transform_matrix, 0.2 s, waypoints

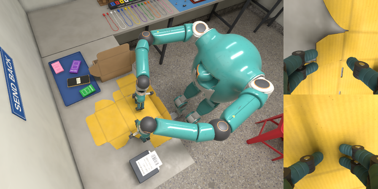R 560 -89 20, 13 3 -99, 20 98 5, 24, tips 0 -20 144, 12 21 146, -12 21 147. L 637 82 64, 1 -18 -98, -1 -98 18, 45, tips 0 34 146, 12 -28 146, -12 -28 146. Base. Camera 793 281 956, -28 -40 -88, -87 50 5
right matrix: -0.971 0.198 0.132 0.560 0.203 0.979 0.029 -0.089 -0.123 0.054 -0.991 0.020; gripper: 0.024; thumb: 0.000 -0.020 0.144; index: 0.012 0.021 0.146; middle: -0.012 0.021 0.147
left matrix: 1.000 -0.006 0.010 0.637 -0.004 -0.984 -0.178 0.082 0.011 0.178 -0.984 0.064; gripper: 0.045; thumb: 0.000 0.034 0.146; index: 0.012 -0.028 0.146; middle: -0.012 -0.028 0.146
base: 0.000 0.000 0.000

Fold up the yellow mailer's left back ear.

right matrix: -0.972 0.198 0.122 0.559 0.203 0.979 0.031 -0.094 -0.114 0.055 -0.992 -0.002; gripper: 0.038; thumb: 0.000 -0.035 0.150; index: 0.012 0.020 0.147
left matrix: 1.000 -0.005 0.002 0.641 -0.004 -0.947 -0.321 0.088 0.004 0.321 -0.947 0.039; gripper: 0.050; index: 0.012 -0.032 0.147; middle: -0.012 -0.032 0.147
